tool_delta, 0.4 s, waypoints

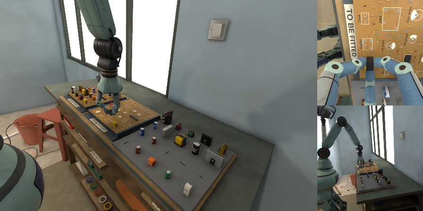R -171 306 568, 0 100 1, 96 0 28, 12, tips 0 -15 146, 12 7 147, -12 7 147. Base. Camera 1197, 4 42 91, 100 -9 0

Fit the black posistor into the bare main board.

R556457522501501499488t500503498i495497497m504498498 B499500500
